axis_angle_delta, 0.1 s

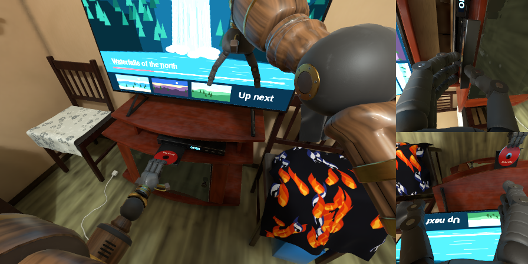R 671 43 942, 0 0 -100, 0 100 0, 126, tips 0 -75 145, 23 74 147, 0 74 147, -23 74 147. L 579 321 543, 99 2 -15, -15 0 -99, 7, tips 0 12 145, 23 -13 146, 0 -13 146, -23 -13 146. Camera 147 22 1147, 75 20 -63, 26 -97 0

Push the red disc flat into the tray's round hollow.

left position: 0.0 0.1 0.0; rotation: -0.12 0.96 0.25 1.9; gripper: 1.7; thumb: 0.0 0.9 0.0; index: 0.0 -0.7 0.0; middle: 0.0 -0.7 0.0; ring: 0.0 -0.7 0.0
